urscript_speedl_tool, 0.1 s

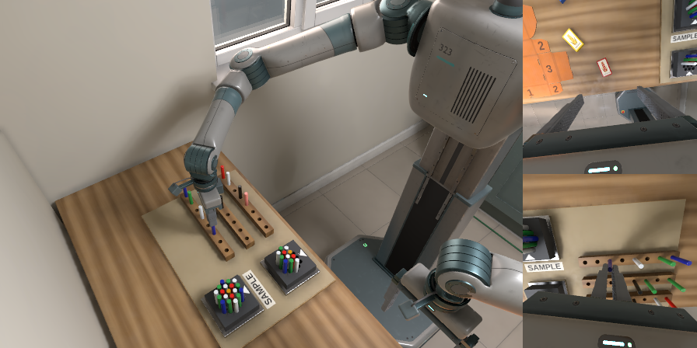R -156 938 689, 1 100 1, -39 0 92, 11. L 303 777 290, 0 100 0, -58 0 81, 128. Base. Camera 1049, 0 73 68, 100 1 0

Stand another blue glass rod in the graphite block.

speedl(in_tool([-0.014, -0.011, -0.203, 0.00, 0.00, 0.00]), a=5) # right
rq_move(255) # right
speedl(in_tool([0.000, 0.000, 0.000, 0.00, 0.00, 0.00]), a=5) # left
rq_move(0) # left
set_base([0.000, 0.000, 0.00])
